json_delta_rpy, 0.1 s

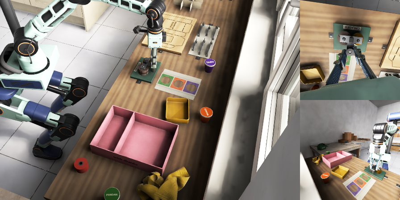R 640 -28 794, -1 1 -100, -9 100 1, 28. Base. Camera 672 -1063 1732, -3 65 -76, 100 6 2

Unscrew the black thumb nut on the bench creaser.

{"arm": {"position": {"x": 0.0, "y": 0.4, "z": 0.1}, "rotation": {"roll": -0.1, "pitch": -0.3, "yaw": 11.7}, "grip": 0.13}}
